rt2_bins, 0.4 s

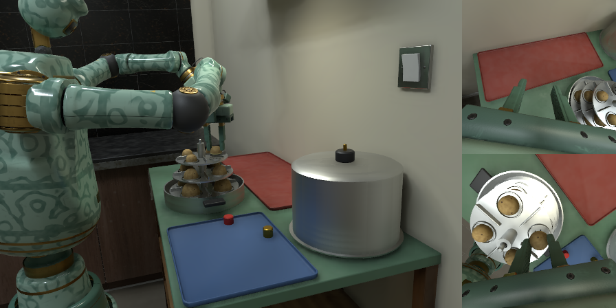R 499 1 173, 1 0 -100, 87 -49 0, 29. L 569 297 267, 56 -30 -77, -48 -88 -1, 44. Base. Camera 279 -996 399, 25 94 -24, 96 -27 -6

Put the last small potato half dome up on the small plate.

0 129 129 121 128 128 128 254 128 128 128 128 128 128 152 128 128 128
